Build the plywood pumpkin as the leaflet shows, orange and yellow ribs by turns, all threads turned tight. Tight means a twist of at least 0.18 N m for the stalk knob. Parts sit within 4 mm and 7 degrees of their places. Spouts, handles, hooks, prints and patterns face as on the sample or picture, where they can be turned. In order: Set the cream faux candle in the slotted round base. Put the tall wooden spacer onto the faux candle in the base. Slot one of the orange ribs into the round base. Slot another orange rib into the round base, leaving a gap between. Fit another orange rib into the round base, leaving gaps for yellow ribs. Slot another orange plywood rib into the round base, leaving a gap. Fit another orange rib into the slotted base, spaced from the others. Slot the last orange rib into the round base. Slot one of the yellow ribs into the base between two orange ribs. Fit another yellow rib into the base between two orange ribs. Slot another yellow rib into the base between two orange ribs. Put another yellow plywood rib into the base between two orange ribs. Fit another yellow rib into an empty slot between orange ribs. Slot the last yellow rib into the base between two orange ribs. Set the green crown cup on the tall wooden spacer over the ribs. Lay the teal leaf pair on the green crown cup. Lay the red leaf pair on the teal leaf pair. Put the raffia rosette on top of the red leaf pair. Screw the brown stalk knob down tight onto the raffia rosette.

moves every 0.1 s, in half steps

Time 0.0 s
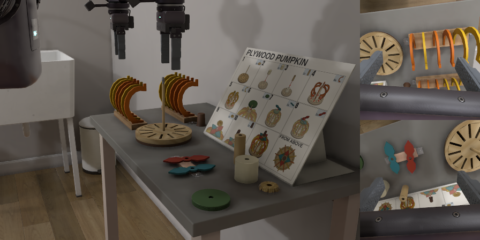C516 R493533494500600500476500597110e459430427 L452535564500600500476500597110e379443567

R497498497 L497498497
B501504503
B504513512
R499500501 L499500501 B507525523
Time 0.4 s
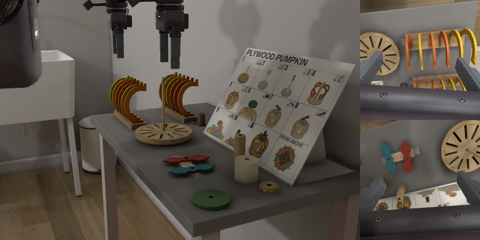C516 R492532499500600501474499596110e460430430 L449535567500600500474500596110e378443569

B510537532
B512545538
B513547540
B512545539
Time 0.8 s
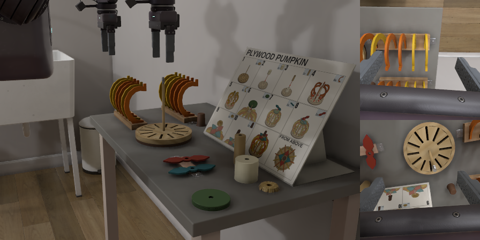C516 R486533533500600499463500593110e462430457 L435536596500600499463501593110e365443586

B510540535
B508531528
B505519518
hold
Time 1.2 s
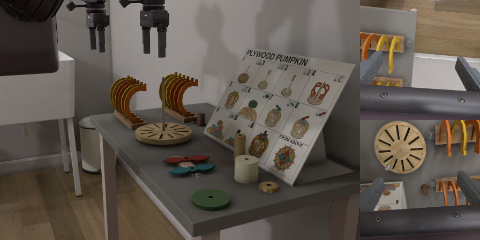C516 R479533552500600500456501590110e461430477 L424536611500600499456501590110e353443597

hold
R502498491
hold
hold
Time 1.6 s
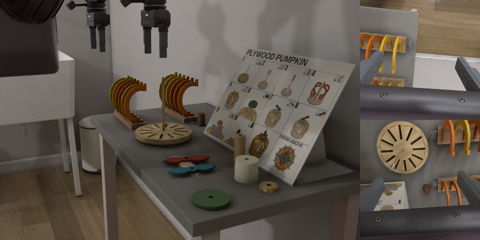C516 R481532549500600500456500590110e461430477 L425535608500600500456500590110e354443597

hold
hold
hold
hold
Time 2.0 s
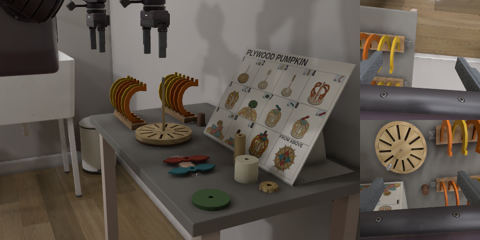C516 R480533551500600500456500590110e461430477 L425535609500600500456500590110e353443597

hold
R508504485503508500460
R518512471507518501460
R535524443514534502460
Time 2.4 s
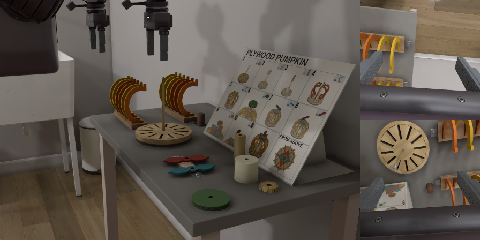C516 R483535546500600504465496594105e464430474 L424536610500600500456500590110e353443597

R550534419520550504500
R558540407523558510470e586526387
R562542403525560511500e599552366
R563544401525562514500e579562359
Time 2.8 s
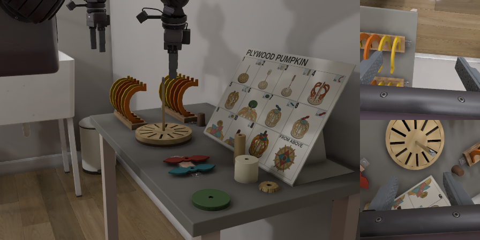C516 R496544526498597522509478597067e481435449 L425535609500600500456500590110e353443597

R563544401522562517500
R562542400522560520500
R562540403523558523500e515580362
R562542403523558525500e504606357
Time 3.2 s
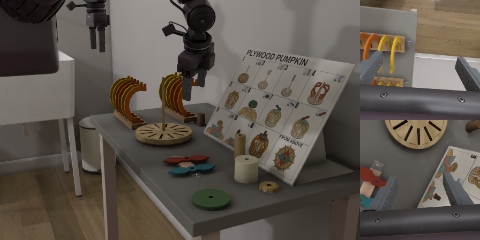C516 R511553505497592540555468577067e489450418 L425535609500600500456500590110e353443597

R563544401523558528500e487626361
R565544400523556531500e468630379
R566542401523554534500e457618406
R563540401524552537500e455598431
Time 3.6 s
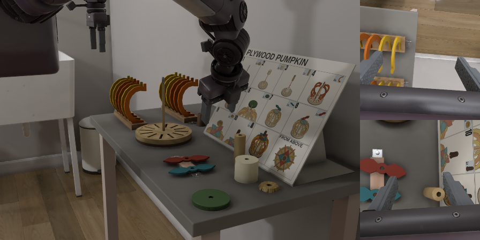C516 R525563484495582557588476541067e482477391 L425535609500600500456500590110e353444597

R562540403522550538500e465566455
R558538410519546536500e478542480
R551536425516538533500e494530495
R532534451510524522500
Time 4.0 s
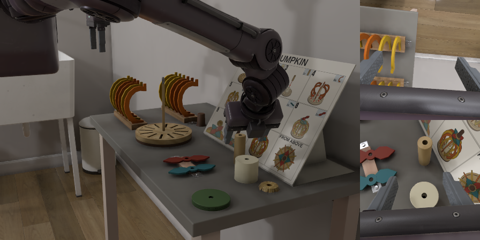C516 R537572465495572570600498509067e477489385 L425535609500600500456500590110e353443597

R513530479505510510500
R501518496
hold
hold
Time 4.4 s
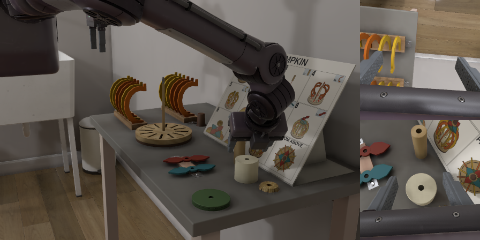C516 R538575464495571571600500507067e478490385 L425535609500600500456500590110e353443597

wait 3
R497496500
hold
hold
R497498500
